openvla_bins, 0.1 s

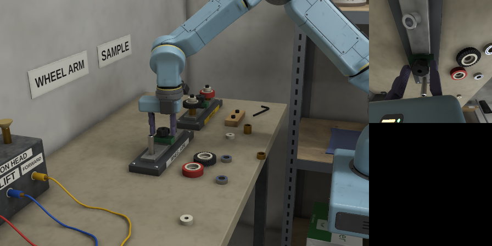R -36 18 1123, 2 93 36, 99 4 -17, 42. Camera 1337, -3 -93 -36

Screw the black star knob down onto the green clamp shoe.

128 127 131 127 90 114 149
